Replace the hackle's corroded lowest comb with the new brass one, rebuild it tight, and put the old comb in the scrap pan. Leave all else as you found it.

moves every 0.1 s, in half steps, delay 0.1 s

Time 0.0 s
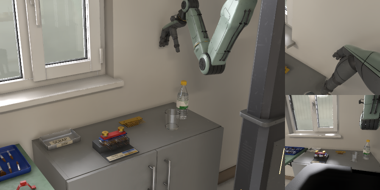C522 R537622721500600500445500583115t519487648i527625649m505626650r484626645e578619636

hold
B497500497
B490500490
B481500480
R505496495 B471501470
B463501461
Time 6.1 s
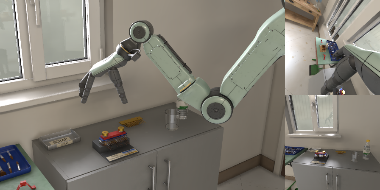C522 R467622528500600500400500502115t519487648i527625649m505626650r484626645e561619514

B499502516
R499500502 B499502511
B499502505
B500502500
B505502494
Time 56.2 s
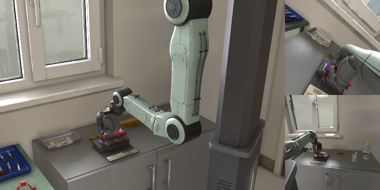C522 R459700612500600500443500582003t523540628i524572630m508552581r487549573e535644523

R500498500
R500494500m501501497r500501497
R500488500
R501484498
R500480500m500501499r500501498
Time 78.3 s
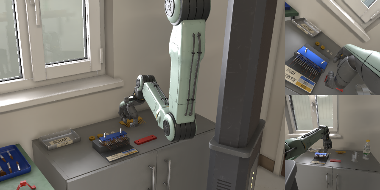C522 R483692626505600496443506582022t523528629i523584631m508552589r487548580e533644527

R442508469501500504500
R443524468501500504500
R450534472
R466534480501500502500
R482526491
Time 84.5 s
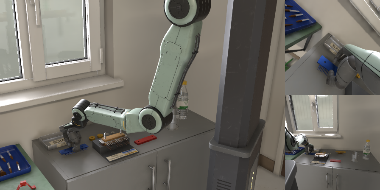C522 R423715605508600500443504582015t523532629i523579631m508554576r486551567e512641539

R502518501t500506497i501493497
Rt500502499i500498499
Rt500499500i500501500
hold
R501500498t500498500
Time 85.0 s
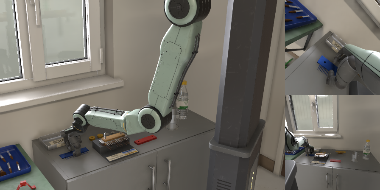C522 R423719606507600500443504582016t522532629i523579631m508554576r486551567e512641539

Rt500496500i499505500m500499505r500498505
Rt500497500m500500507r500499506
Rm500500507r500499506
Rm500500507r500499507
Rt500501499i500500499m500499506r500499506
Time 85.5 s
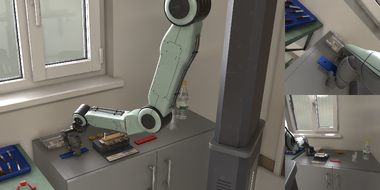C522 R423719605507600500443504582022t522528629i522584631m508553583r486550574e512641539

Rm500500505
Rr500500502
hold
R502498501
R504486501
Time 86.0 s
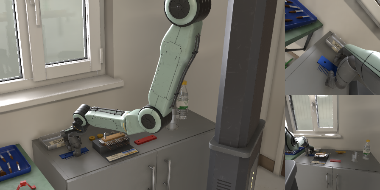C522 R423719605507600500443504582021t522529628i523584630m508553589r487549579e512641539

R510472503
R527454507
R548442513
R566438518498502501500
R575436523497502503500
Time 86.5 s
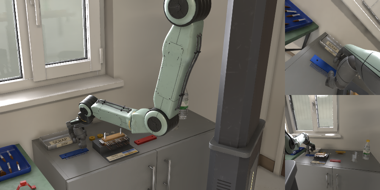C522 R431708607507600500443504582021t522529628i523584630m508553589r487549579e518643537

R579436524499500504500
R575440521
R567454519499500502500
R559470518499500502500
R559488518499500502500
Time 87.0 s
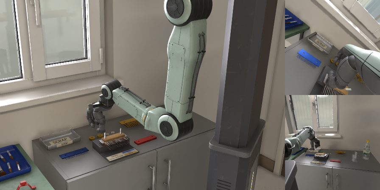C522 R453692613502600499443502582021t522529628i523584630m508553589r487549579e530644529

R561504519
R556526515498500499500
R544540512
R529542508500500500500
R515532504
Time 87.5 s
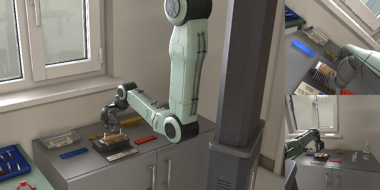C522 R466699617501600498443502582021t522529628i523584630m508553589r487549579e534644525

R508518502
hold
hold
hold
R500504500
R500510500
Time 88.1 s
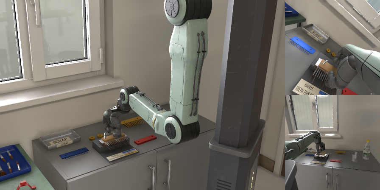C522 R467702617501600498443502582021t522529628i523584630m508553589r487549579e534644524

R500514500
R500516500
R500514500
R500510500
R500506500
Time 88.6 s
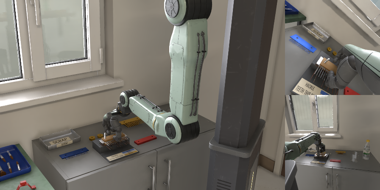C522 R467705617501600498443502582021t522529628i523584630m508553589r487549579e534644524

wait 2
Rt500501500i500499500
Rt500505500i501495500
hold
Ri501495500
Rt500497500i499500500
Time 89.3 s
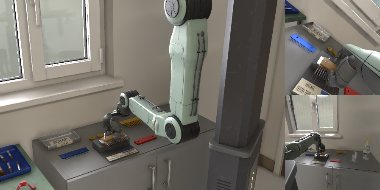C522 R467706617501600498443502582015t522532629i523580630m508553589r487549579e534644524

Rt500501499i500497499m500500499r500500499
Rt501507498i501493497m500500496r500500496
Rt501509497i502491496
Rt500506498i501494498m500500496r500500496
Rt500504499i501495499m500500496r500500497
Rm500500496r500500497
Rm500500496r500501497
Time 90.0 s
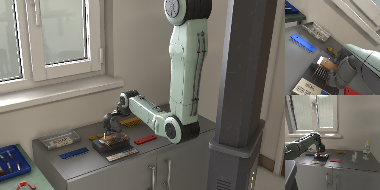C522 R467706617501600498443502582014t523533628i524579630m508553583r487549574e534644524

Rm500500496r500501497
hold
R500498500m500500497r500501497
R500494500
R500488500t500504498m500501498r500501498
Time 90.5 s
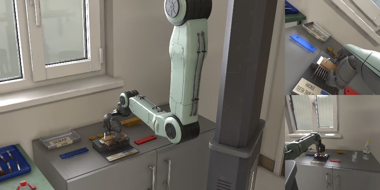C522 R467705617501600498443502582014t523533629i524578630m508553578r487550569e534644524

R500482500
R500474500
R498466499
R498462499
R500464500
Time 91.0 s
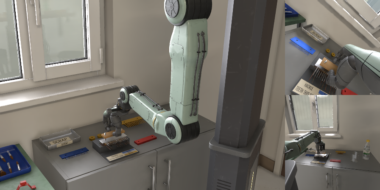C522 R467698617501600498443502582014t523533629i524578631m508554576r487551568e534644524

R500478500
hold
hold
hold
R494488498
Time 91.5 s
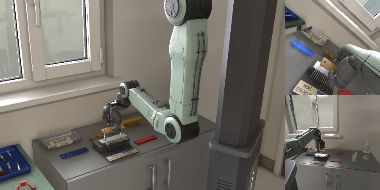C522 R467694617501600498443502582014t523533629i524578631m508554576r487551568e534644524

R483478495
R458480488
R434486482498500499500
R415494477496500499500t500505498i500494498r500501499
R402500473494500498500t501506497i501493497
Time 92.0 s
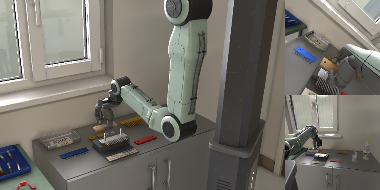C522 R453690613502600497443503582014t523533629i523578631m508554576r486551568e530644530

R407502474t501507497i501492497
R419502478496500501500t501509496i502491496
R439516481496500501500i502490496
R456536488t501511495i502489495
R456558488t500511495
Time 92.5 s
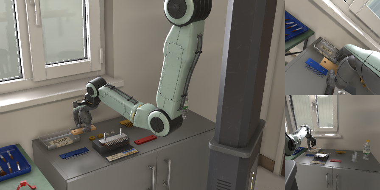C522 R432695608503600494443507582014t523533629i524578630m508554576r486552567e519643537

R454574487498500501500t501512495i502487495
R463578490
R477574494
R488556497
R496540499
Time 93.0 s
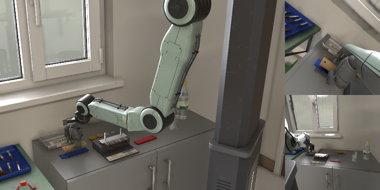C522 R424714605503600492443508582014t523533629i524578631m508554576r486552567e513641540

R498528499
R500518500t500509496i501491496
R500508500t500503499i500497499
Rt500499500i500501500
hold
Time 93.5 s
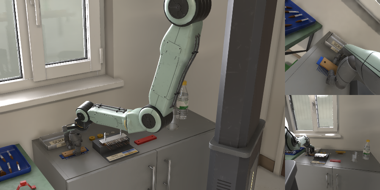C522 R423718605503600493443508582015t523532629i524578631m508554576r486552567e512641540

Rt500499500i500501500
Rt500498500i500501500
Rt500496500i500503500
Ri499505500m500499503r500499502
Rm500499507r500497507
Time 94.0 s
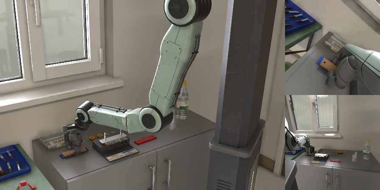C522 R423718605503600493443508582020t523528629i523582631m508554577r487552567e513641540

Rm500500507r500497508
Ri500500499m500500507r500498508
Rm500499506r500499506
Rm500499505
Rt499501499r500500502
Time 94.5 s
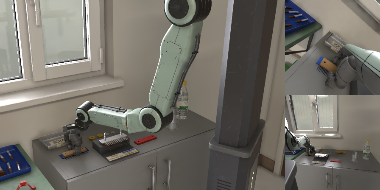C522 R423718605503600493443508582021t523528629i523584630m508552587r487548578e513641540

hold
R500498500
R502486501
R510472503m500500501
R527456507
R544444512
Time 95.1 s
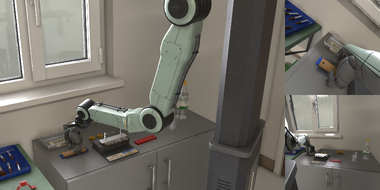C522 R425714606502600493443507582020t522529628i523584630m508552589r487548579e515642539

R564440516502500499500
R577440521
R581442522502500501500
R579444522504500501500
R571458520
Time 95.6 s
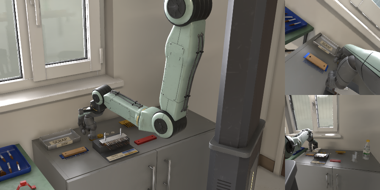C522 R444697611501600495443505582020t522529628i523584630m508552590r487548579e527644532

R564476518502500499500
R560494516
R554508515502500499500
R548528513
R540544511
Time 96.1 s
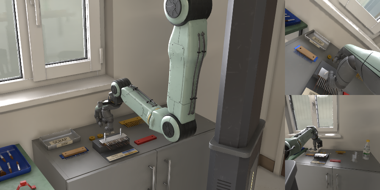C522 R461694615501600497443503582020t522529628i523584630m508552590r487548579e533644526

R529544508
R515534504
R506518502
hold
hold
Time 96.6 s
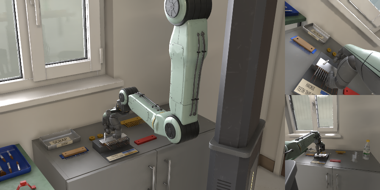C522 R466703617502600497443503582020t522529628i523584630m508552590r487548579e534644525

R500504500
R500510500
R500514500
R500516500
R500514500
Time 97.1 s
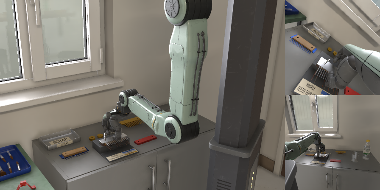C522 R466706617502600497443503582020t522529628i523584630m508552590r487548579e534644525

R500510500
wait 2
Rt500501500i500499500
Rt500504501i500495501
Rt500504501
Rt500504500i500495500
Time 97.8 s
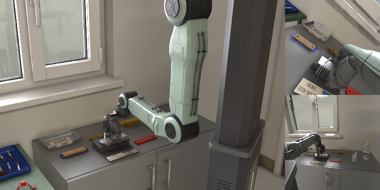C522 R466707617502600497443503582017t522531628i523581631m508552590r487548579e534644525

Rt500501500i500499499
Rt501501499i501496498m500500499
Rt501505498i502492497m500500496r500500497
Rt501509497i502489496r500500496
Rm500500496
Rt501510496i502488495m500500496r500500497
Rm500500496r500500497
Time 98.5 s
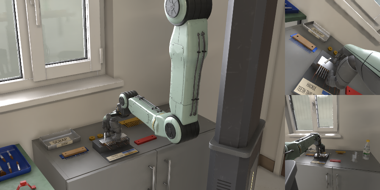C522 R466707617502600497443503582015t522532629i523579631m508552585r487548575e534644525

Rm500500496r500500497
Rm500500496r500501497
Ri501488495m500500496r500501497
R498500499
R500496500m500501497r500501497
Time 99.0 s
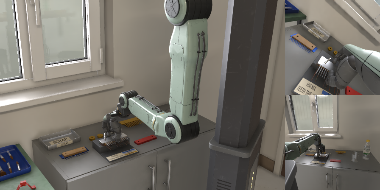C522 R466707617502600497443503582015t522532629i523579631m508552578r487549571e534644525

R500490500
R500482500
R500474500m500501499r500502499
R500470500
R500470500
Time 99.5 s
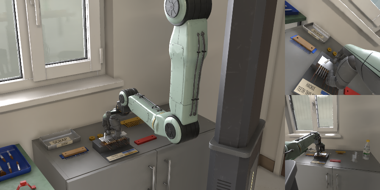C522 R466702617502600498443503582016t523532629i523579631m508554576r487551568e534644525

R500472500
R500472500
R500474500
R500482500
hold
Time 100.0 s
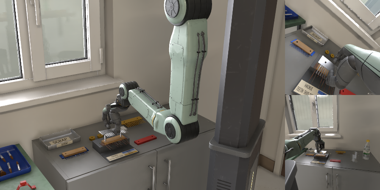C522 R466695617502600498443503582016t523532629i523579631m508554576r487552567e534644525

hold
hold
R497488497
R492476492
R479474478
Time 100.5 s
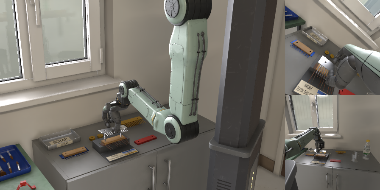C522 R466693616502600498443503582016t523532629i523579631m508554576r487552567e534644525

R464482459501498498500
R445490443
R434498430501498498500
R431502427501498496500
R434504430503498497500
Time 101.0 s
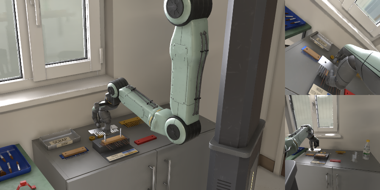C522 R452690602504600499442503581016t523532629i523579631m508554576r487552567e535644525

R444502439501498498500
R455504452500498500500t499510496
R467522468500498500500
R479546478
R483568481
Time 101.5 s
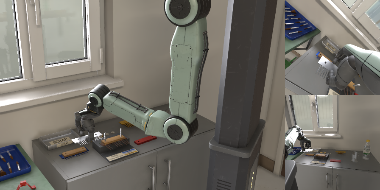C522 R440693589506600501441503581016t522532629i523579631m508554576r487552567e533644526

R481582480
R487580486
R496568493
R501550498
R502536501
